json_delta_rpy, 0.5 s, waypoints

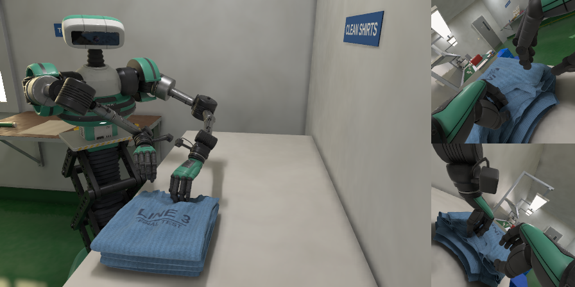R 442 -4 112, 55 -26 -79, 72 -34 61, 31, tips 15 24 124, 21 70 126, 4 70 125, -13 71 122, -27 72 109. L 556 25 66, 7 -22 -97, -31 92 -23, 9, tips 15 -35 124, 21 -59 125, 4 -60 125, -13 -55 122, -28 -57 109. Base. Camera 1367 -512 589, -72 62 -32, 65 76 0

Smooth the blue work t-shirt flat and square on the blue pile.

{"right": {"thumb": {"thumb_x": 0.1, "thumb_y": -0.2, "thumb_z": 0.0}, "index": {"index_x": 0.8, "index_y": -0.2, "index_z": -0.3}, "middle": {"middle_x": 0.0, "middle_y": 0.2, "middle_z": 0.0}, "ring": {"ring_x": 0.0, "ring_y": -0.1, "ring_z": 0.0}}, "left": {"position": {"x": 0.5, "y": -2.3, "z": 0.8}, "grip": 0.00, "thumb": {"thumb_x": 3.7, "thumb_y": -33.3, "thumb_z": -15.6}, "index": {"index_x": -1.0, "index_y": 19.1, "index_z": -7.3}, "middle": {"middle_x": 1.0, "middle_y": 10.0, "middle_z": -4.0}, "ring": {"ring_x": 0.0, "ring_y": 1.3, "ring_z": -0.1}, "little": {"little_x": 0.5, "little_y": 1.8, "little_z": 0.0}}, "base": {"forward": -0.1, "left": 0.1, "turn_left": 0.0}}
